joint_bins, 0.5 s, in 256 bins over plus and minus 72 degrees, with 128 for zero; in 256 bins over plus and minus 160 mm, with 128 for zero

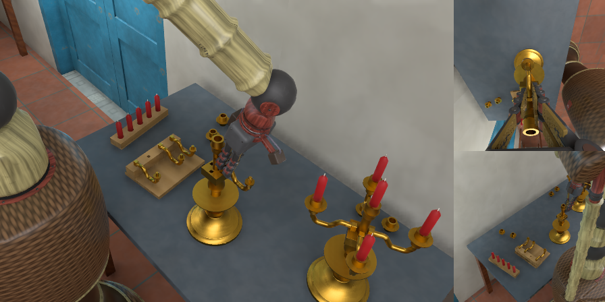R joints 40 0 58 78 17 60 -144, 435 -242 1002, -3 35 -94, -100 -7 0, 11. Torso joints 294. Base. Camera -22 -741 1700, 48 53 -70, 77 -64 4

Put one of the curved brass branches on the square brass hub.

128 128 128 128 128 128 128 0 128 128 128 128
